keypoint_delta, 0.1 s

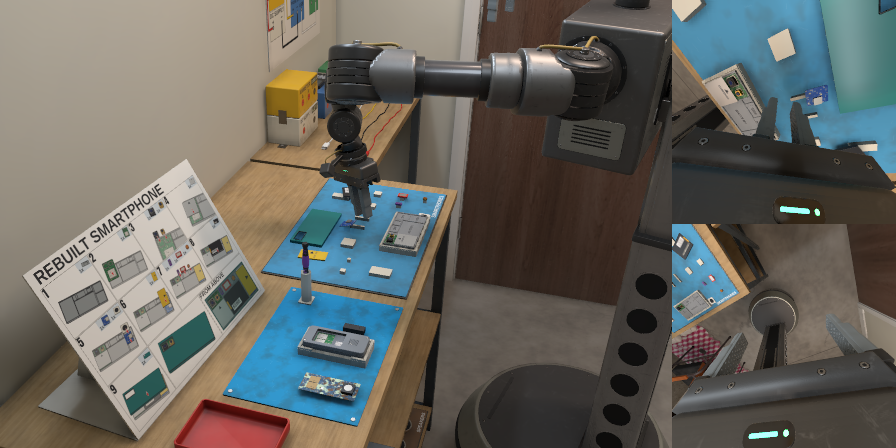R 397 408 1734, 0 100 0, 53 0 85, 110. L 62 766 1390, 20 97 -10, -58 20 79, 20. Camera 1644, 0 50 87, 100 0 0

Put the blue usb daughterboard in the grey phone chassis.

R500501500500500500500500500 L465505526507500484522493501
